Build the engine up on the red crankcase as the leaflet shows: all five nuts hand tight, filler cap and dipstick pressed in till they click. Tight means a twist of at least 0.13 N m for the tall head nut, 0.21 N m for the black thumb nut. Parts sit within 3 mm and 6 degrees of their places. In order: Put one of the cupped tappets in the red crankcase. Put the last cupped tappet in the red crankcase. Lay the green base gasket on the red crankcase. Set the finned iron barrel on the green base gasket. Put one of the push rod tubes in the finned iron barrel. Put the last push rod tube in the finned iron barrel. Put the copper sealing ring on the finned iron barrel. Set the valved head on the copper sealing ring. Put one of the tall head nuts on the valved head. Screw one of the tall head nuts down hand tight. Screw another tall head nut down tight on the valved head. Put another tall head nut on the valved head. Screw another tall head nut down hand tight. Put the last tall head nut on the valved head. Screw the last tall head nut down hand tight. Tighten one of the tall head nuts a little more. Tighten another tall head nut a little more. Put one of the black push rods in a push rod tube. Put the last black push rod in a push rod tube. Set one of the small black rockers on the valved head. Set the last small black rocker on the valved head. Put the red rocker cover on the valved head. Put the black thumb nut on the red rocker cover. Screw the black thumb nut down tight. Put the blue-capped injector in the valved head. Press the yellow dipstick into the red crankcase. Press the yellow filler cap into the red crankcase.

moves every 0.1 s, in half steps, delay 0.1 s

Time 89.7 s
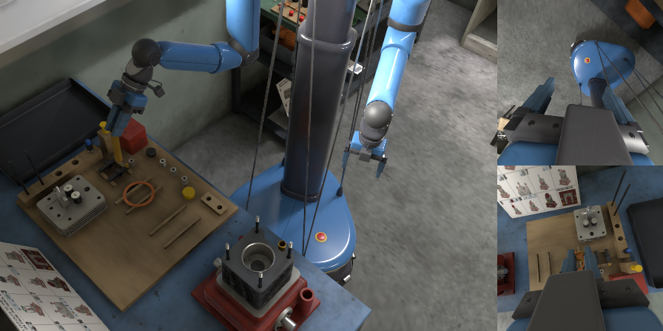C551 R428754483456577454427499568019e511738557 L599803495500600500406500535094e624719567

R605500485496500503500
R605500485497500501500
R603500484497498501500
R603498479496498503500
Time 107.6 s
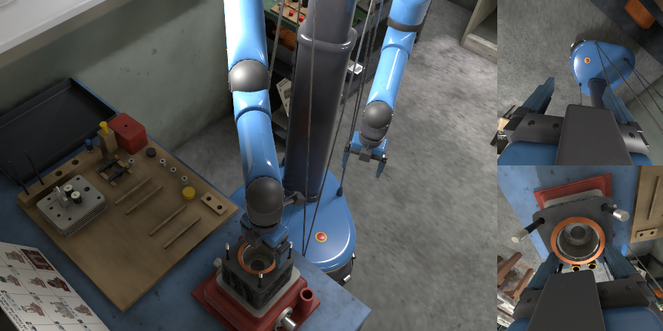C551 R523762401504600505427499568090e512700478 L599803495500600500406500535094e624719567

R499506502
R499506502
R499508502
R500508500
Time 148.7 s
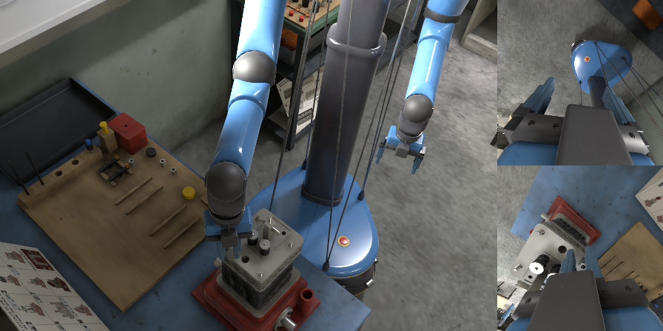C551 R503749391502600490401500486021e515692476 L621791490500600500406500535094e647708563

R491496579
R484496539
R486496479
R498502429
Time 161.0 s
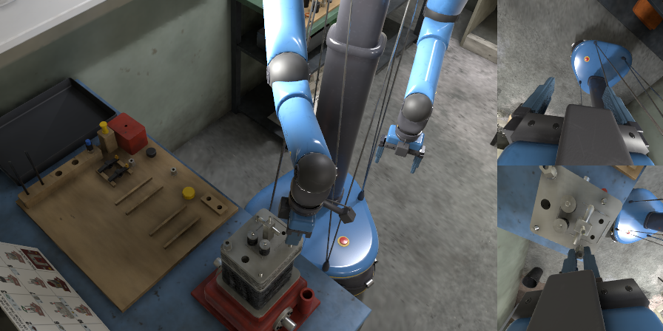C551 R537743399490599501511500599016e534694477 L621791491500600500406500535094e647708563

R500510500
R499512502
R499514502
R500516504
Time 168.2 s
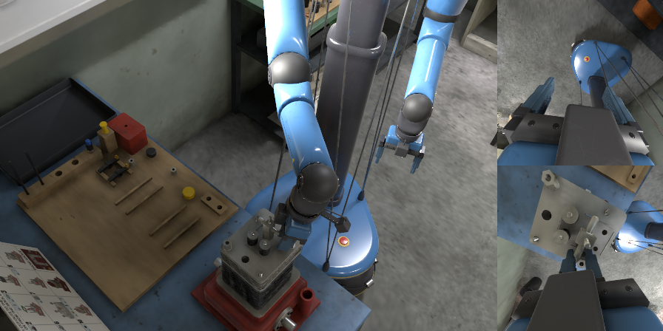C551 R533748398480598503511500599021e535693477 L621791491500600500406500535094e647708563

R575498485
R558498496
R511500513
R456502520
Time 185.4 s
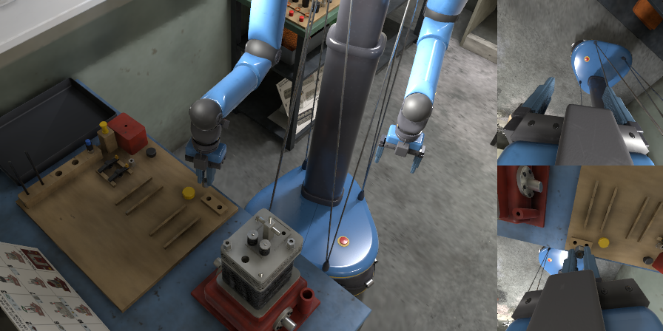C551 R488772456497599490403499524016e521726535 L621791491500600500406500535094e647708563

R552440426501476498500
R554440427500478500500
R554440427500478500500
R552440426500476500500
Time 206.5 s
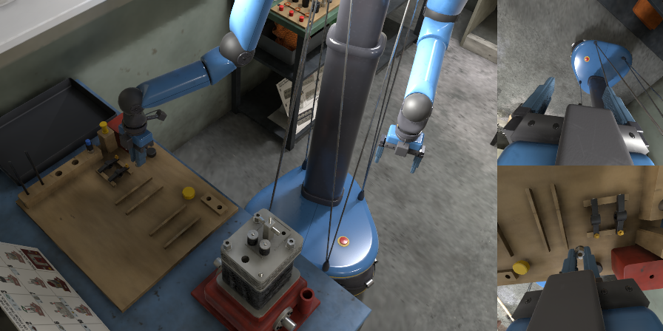C551 R434798493493599492420500561016e508724536 L621791491500600500406500535094e647708563

R567456422498484499500
R567454422499482497500
R566454424499482497500
R565454423498482499500
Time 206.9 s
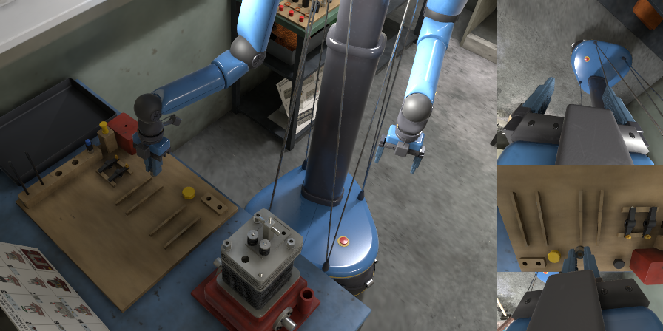C551 R449788477495599491413500550016e513725534 L621791491500600500406500535094e647708563

R564458425500484500500
R552466439501488498500
R536474458499490497500
R518486478
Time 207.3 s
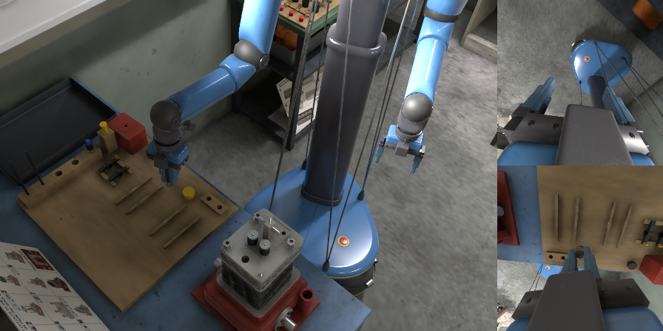C551 R461781464495599491409500541016e514725531 L621791491500600500406500535094e647708563

hold
hold
hold
hold
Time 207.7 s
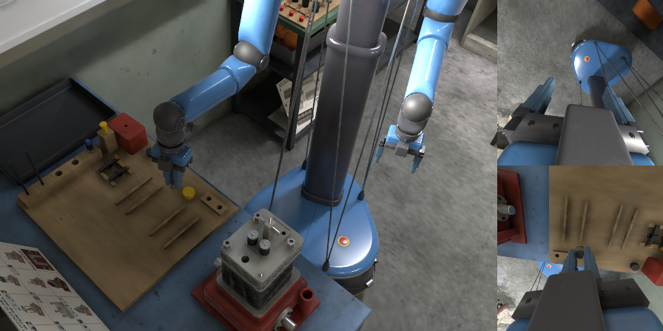C551 R463779461497599490408501539016e514725530 L621791491500600500406500535094e647708563

B506501500
B515501500
B523502499
B526502499
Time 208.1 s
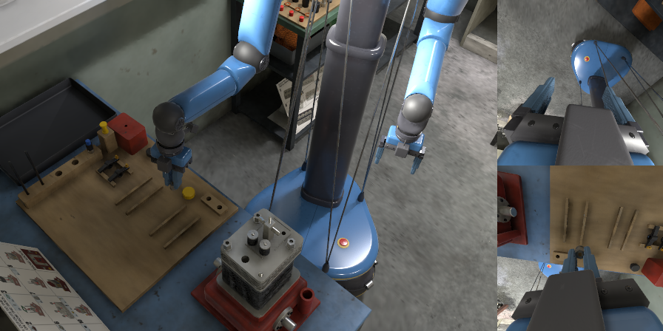C551 R462779458496599490408501539016e512725525 L621791488500600499406500535094e645708558

B524502499
B517501500
hold
hold
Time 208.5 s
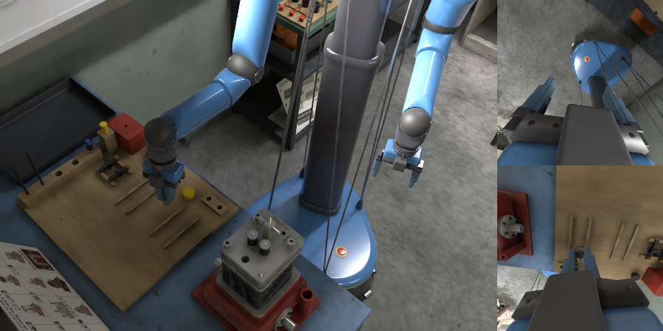C551 R459780448497600491408501539016e510725518 L617791477500600500406500535094e643708550

hold
hold
hold
hold
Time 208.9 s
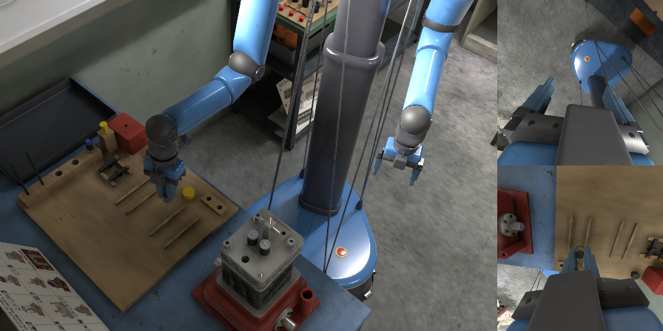C551 R460779450496599490408501539016e510725518 L618791480500600499406500535094e643708551

hold
hold
hold
hold
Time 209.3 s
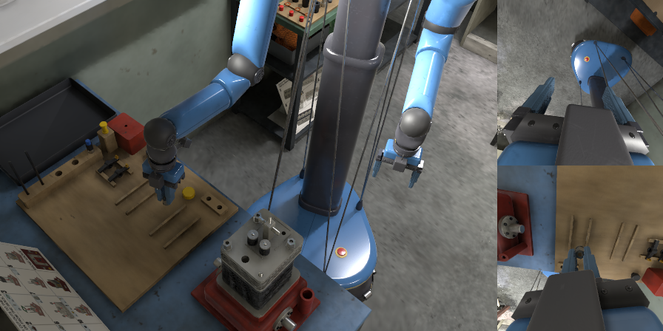C551 R459780448497599490408501539016e510725518 L618791478500600500406500535094e643708550

R514478487500496500500
R529456466500492500500
R540440449500488500500
R548432442500484500500
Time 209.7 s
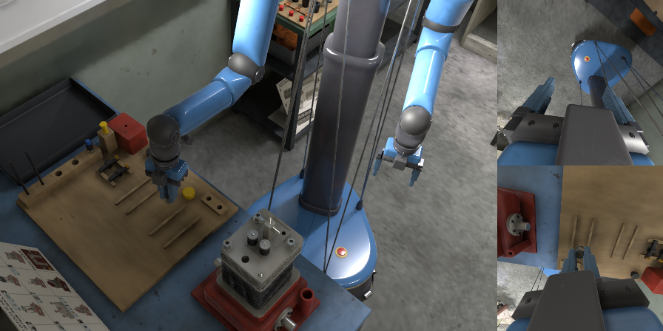C551 R462774446497599490407500537016e510724517 L618791479500600500406500535094e643708551

R551428441501482498500
R554428440501482498500
R555430438500482500500
R556432436500480500500
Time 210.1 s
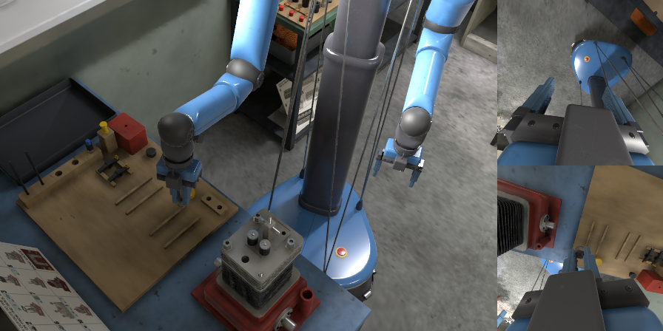C551 R475757431498599490403500523016e510721505 L618791479500600500406500535094e643708551

R556436435498480499500
R558440431496482500500
R559446429493484501500
R560450428493488501500
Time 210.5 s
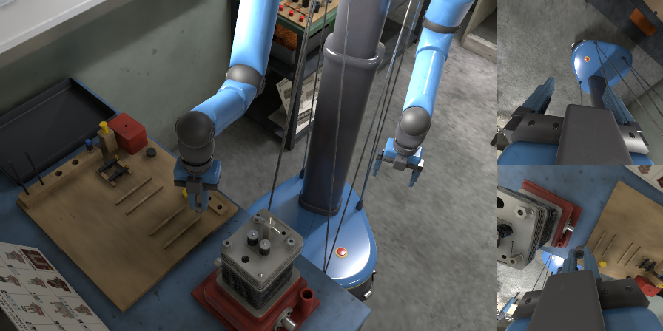C551 R488743417499599488400500509016e511716493 L618791479500600500406500535094e643708551

R564460425497490501500
R568470425503488499500
R569486423505486498500
R568498421505486498500
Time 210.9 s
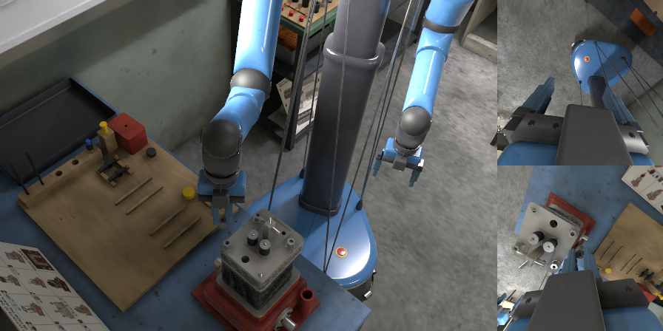C551 R501736403500599487400500501016e514710483 L618791479500600500406500535094e643708551

R568506421503486499500
R564510425500486500500
R549516444498488499500
R532520465498492499500
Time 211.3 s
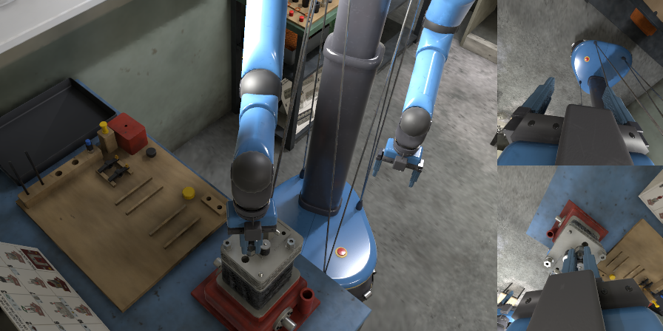C551 R516737386501600491400500490016e520699469 L618791478500600500406500535094e643708551

R513520484
R503516495
R498512499
hold
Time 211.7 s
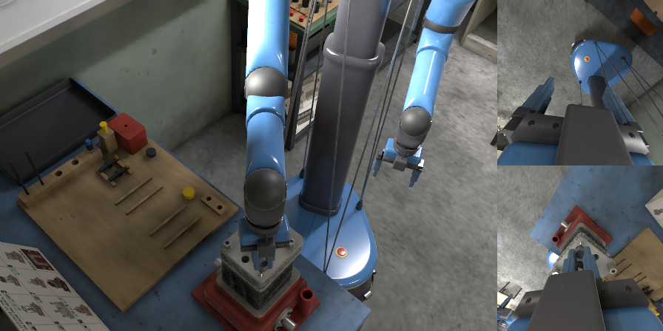C551 R521741381502599490401501487016e522695466 L618791479500600500406500535094e643708551

hold
R500500500
hold
hold
hold
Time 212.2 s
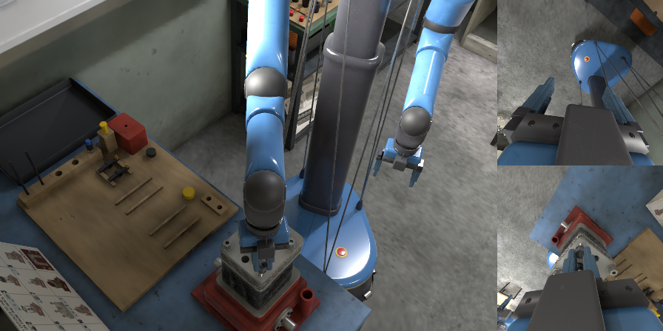C551 R521742381502599490401501487016e522696466 L618791479500600500406500535094e643708551

R500500500
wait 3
R498502499
R496506498
R496508498
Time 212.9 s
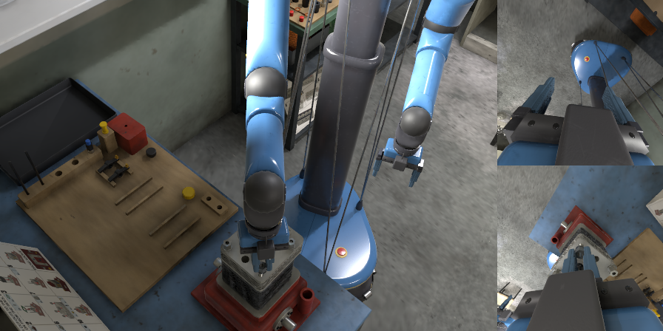C551 R521743381502599490401501487016e522696466 L618791479500600500406500535094e643708551

R500508500
R500510500
R499512502
R499514502
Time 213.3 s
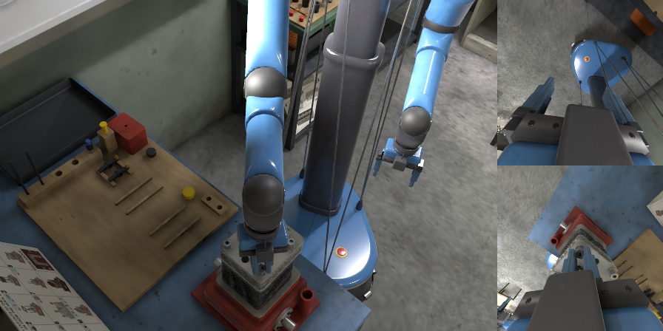C551 R520745380502599490401501487016e521696466 L618791479500600500406500535094e643708551

R501512503
R501506503
hold
hold
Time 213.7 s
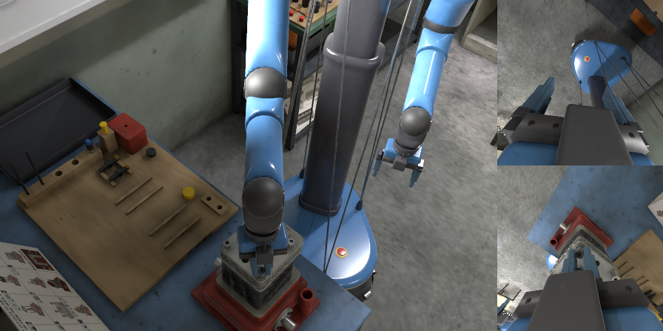C551 R520747380502599489401501487016e521696466 L618791479500600500406500535094e643708551

R500504504500500500510
R500504504500500500505
hold
hold
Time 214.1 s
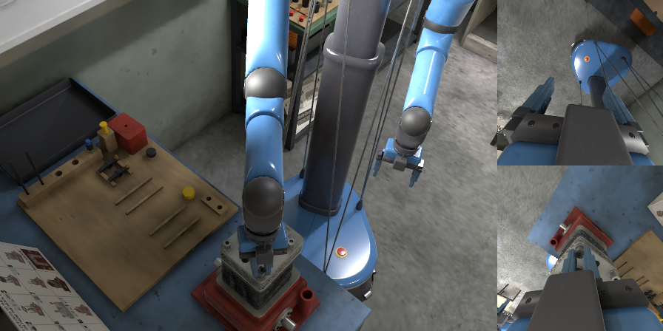C551 R520747380502599489401500487016e521696466 L618791479500600500406500535094e643708551

hold
hold
R501500503
R499504511
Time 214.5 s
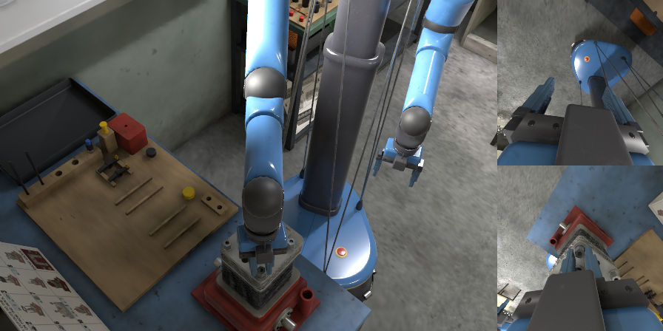C551 R520747381502599489401501487021e521696467 L618791479500600500406500535094e643708551

R496504516499500502500
R492502516
R492502494
R497502453
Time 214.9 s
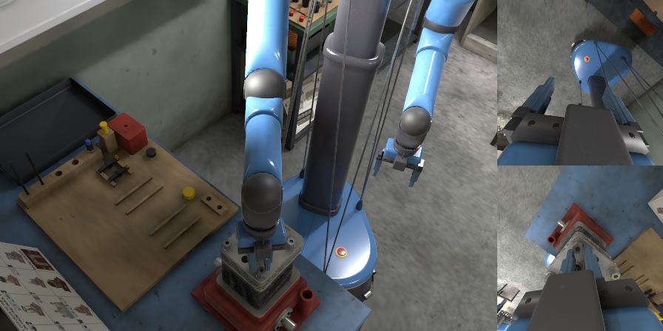C551 R519748384501599489401500487021e521699469 L618791479500600500406500535094e643708551

R503500434
R510498458
R514500498
R507502547
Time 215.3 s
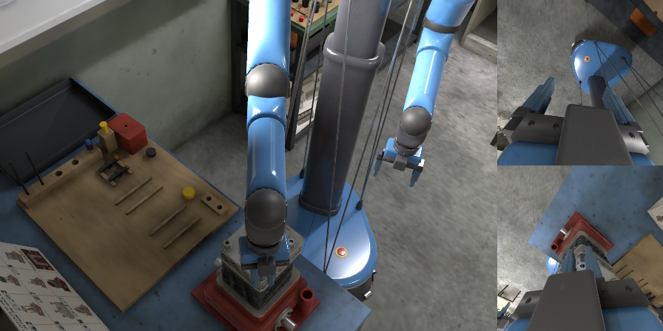C551 R522748375501599489401500487022e522691462 L618791478500600500406500535094e643708551

R496498577
R489498560
R484498514
R492498464
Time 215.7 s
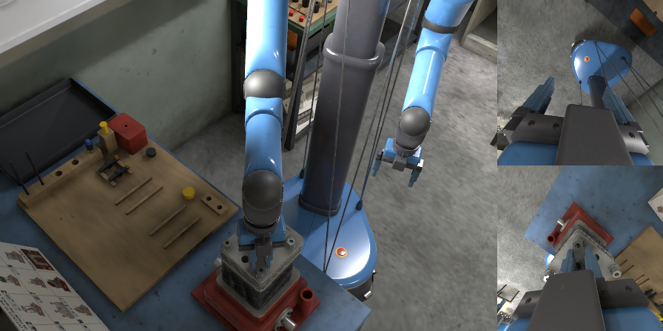C551 R519748385501599488401499487021e521701471 L618791479500600500406500535094e643708551

R501502428
R506502431
R514500469500500500500
R513500518
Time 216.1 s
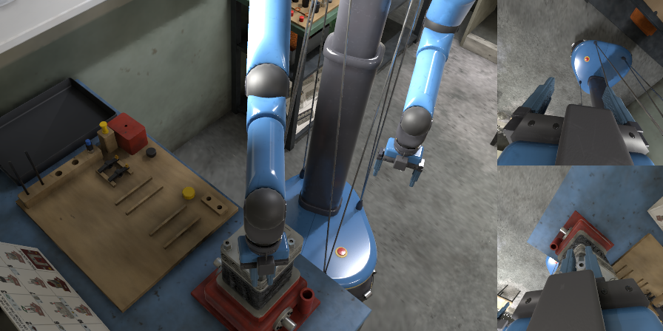C551 R521748374501599490401500486021e522689461 L618791478500600500406500535094e643708551

R504498563
R493498578
R488498545
R486498497
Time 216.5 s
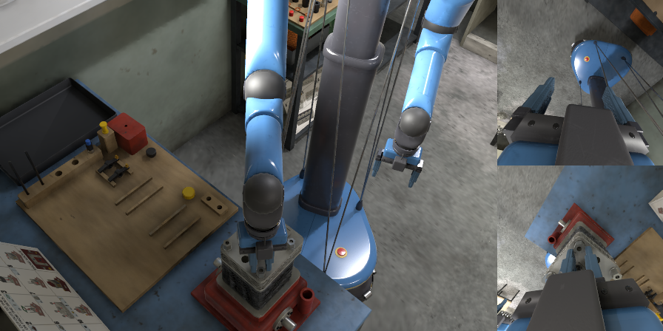C551 R520748385501599489401500486021e522700470 L617791479500600500406500535094e643708550

R494500452
R505502426
R508500441
R515500483
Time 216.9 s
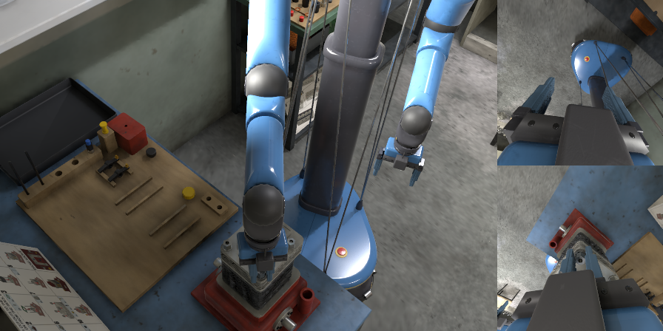C551 R521748375501599490401500486021e522689461 L618791479500600500406500535094e643708551

R510500532
R501498572
R494496573
R484496535
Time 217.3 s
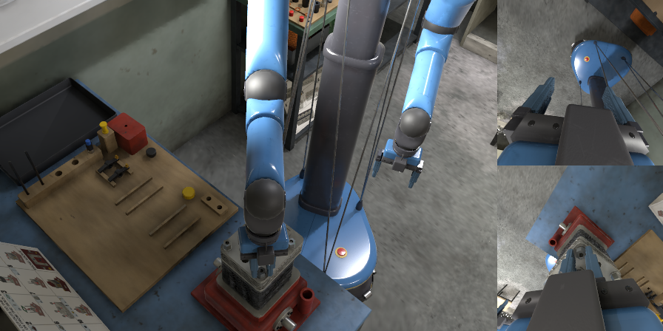C551 R520748385501599489401500486021e522701471 L617791478500600500406500535094e643708550

R487498482
R497502440
R506502424
R511502454
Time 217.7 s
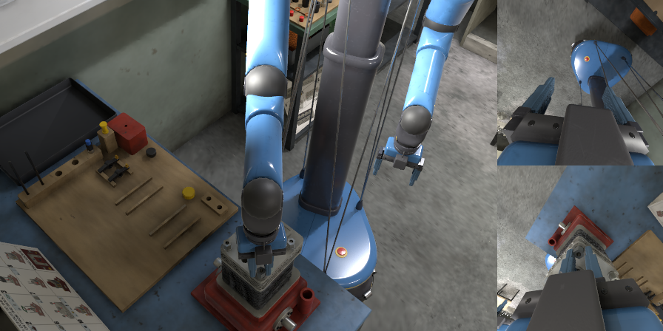C551 R520748376501599490401500486021e521690462 L618791479500600500406500535094e643708551

R515500497
R509500548
R497496580
R490496562
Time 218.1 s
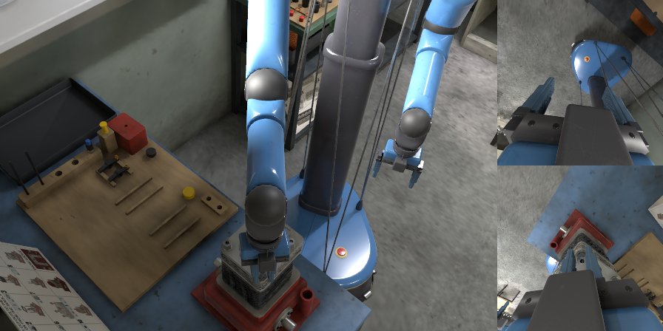C551 R520748382501599489401500486021e522699469 L617791478500600500406500535094e643708550

R485498517
R490500468
R499502432
R507502429
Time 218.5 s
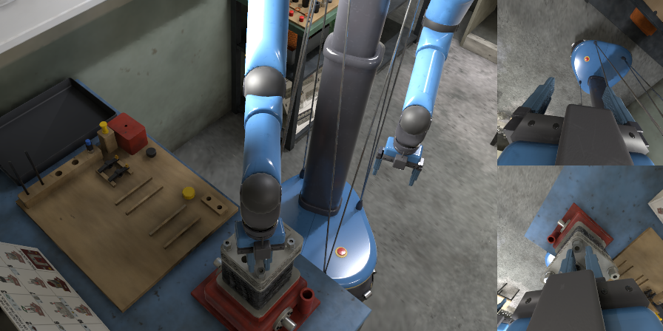C551 R520748379502599490401500486022e521694464 L618791479500600500406500535094e643708551

R513500466
R513500514
R504498558
R493496578
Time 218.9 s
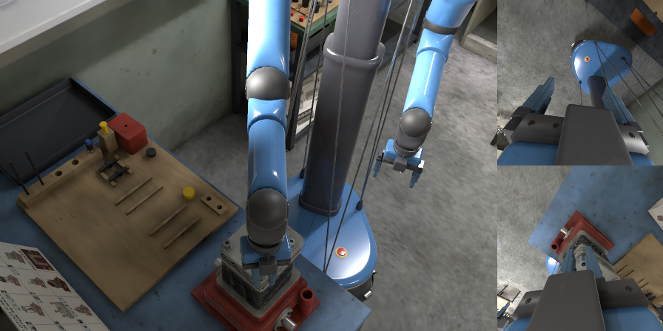C551 R521748379501599489401500487022e522696466 L618791478500600500406500535094e643708550

R489498551
R484498501
R493500453
R503504425
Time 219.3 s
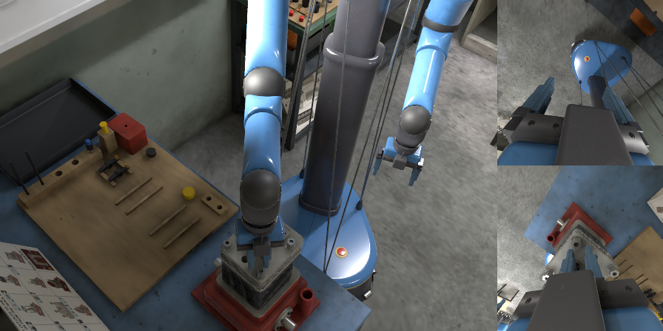C551 R519748384502599489401500486022e521700470 L618791479500600499406500535094e643708551

R507502438
R515500481
R512500529
R502498571
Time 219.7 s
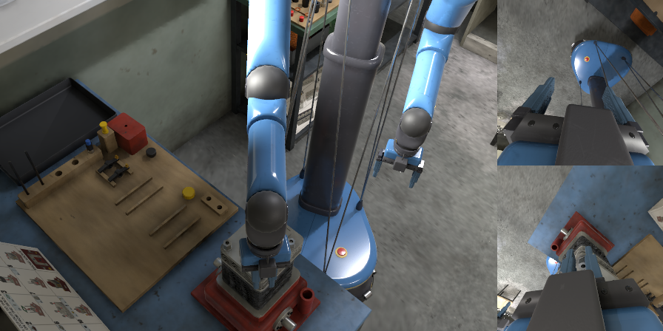C551 R522748375501599490401500486021e522689461 L618791478500600500406500535094e643708551

R494498573
R488498536
R486498488
R495500444
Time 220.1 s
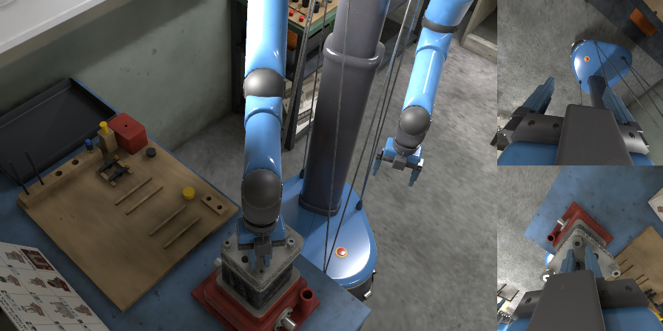C551 R519748385501599489401500486021e521701471 L618791479500600500406500535094e643708551

R507502422
R511502431
R515506481
R509504534
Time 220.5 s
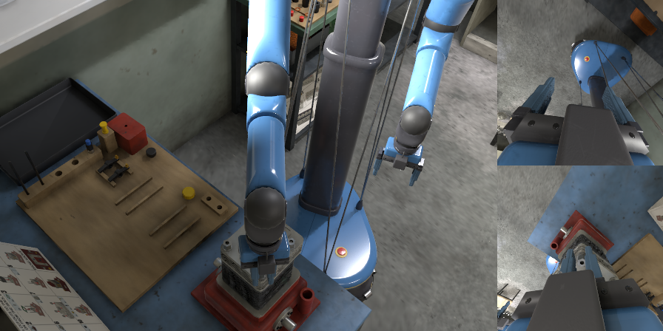C551 R522749375501600490401500486021e522690461 L618791478500600500406500535094e643708551

R497496575
R489496578
R483494536
R488496480
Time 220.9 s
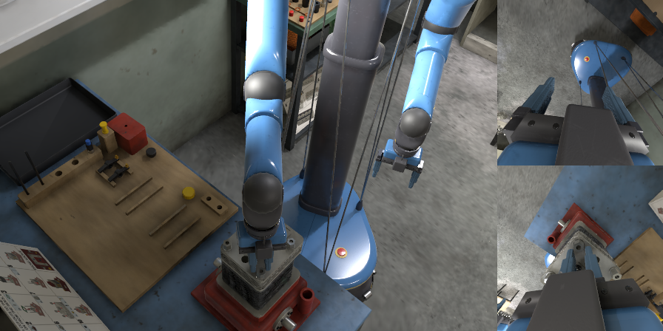C551 R519748386501599488401500486021e521701471 L618791479500600500406500535094e643708550

R501502437
R509504444506500501500
R504502471510502503500
R503506504512502504500
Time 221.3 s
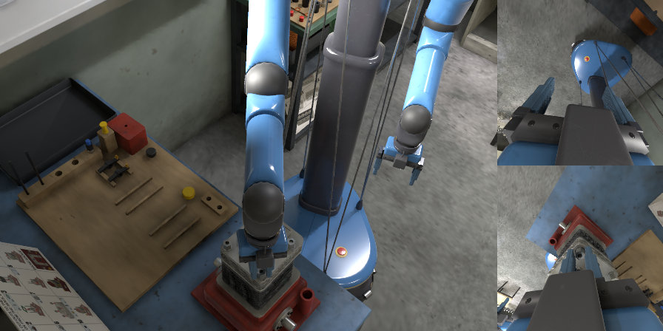C551 R520748378501600495401500486021e522690461 L618791479500600500406500535094e643708551

R500500513508500502500
R501494516504500500500
R501494512
hold
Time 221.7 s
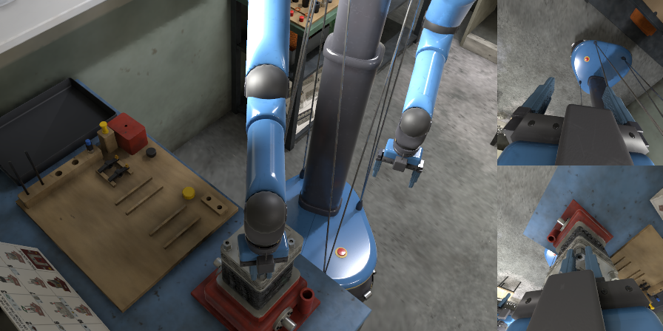C551 R520748380500600500401500486021e522688460 L618791478500600500406500535094e643708550

hold
R500504496502500501500
hold
hold
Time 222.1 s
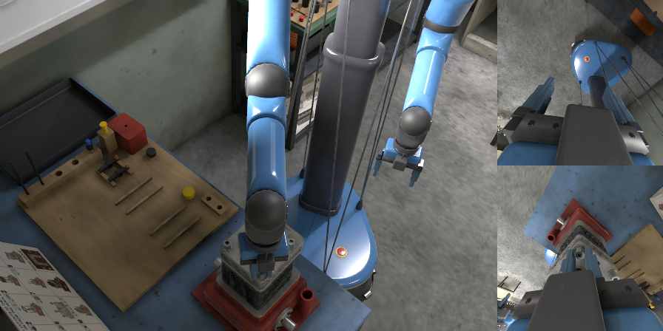C551 R520749380500600500401500486021e522688460 L618791478500600500406500535094e643708551

R501498503500526500500
R501498503500560500486
R500498500498554499500
R500498500498524499500
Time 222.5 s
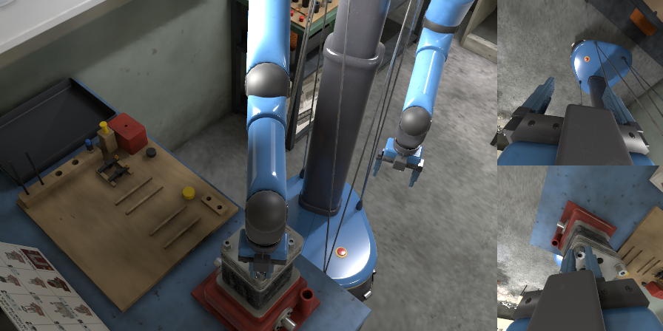C551 R520748380500600500401500516021e522688460 L618791479500600500406500535094e643708551

hold
hold
hold
R498502499502500501500
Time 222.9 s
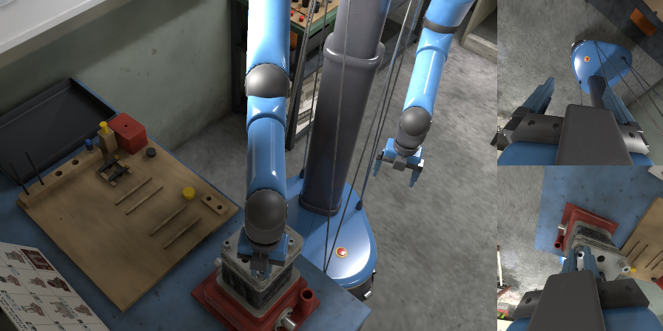C551 R520748380500600499402500519016e522689461 L618791479500600500406500535094e643708551

R498502499502526501500
R498502499500562500500
R498502499500586500500
R498502499500592500500
